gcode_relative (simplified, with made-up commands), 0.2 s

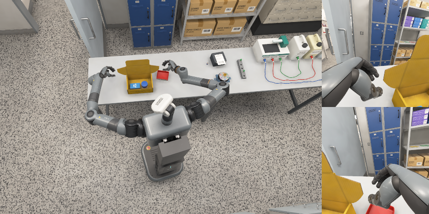R 626 -182 1080, 30 65 -70, 94 -31 12, 28, tips 17 24 123, 26 69 124, 6 69 124, -13 41 67. L 693 253 1075, 0 -67 -74, -99 11 -10, 28, tips 17 -25 124, 26 -69 125, 6 -69 124, -13 -40 67. Base. Camera -316 195 2639, 35 -14 -93, -30 -95 3

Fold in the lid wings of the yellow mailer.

T1 G91 G1 X0.0 Y0.0 Z0.0 A0.0 B0.0 C0.0 S28.0
T2 G91 G1 X14.8 Y-2.6 Z4.1 A-1.9 B0.2 C0.2 S27.5
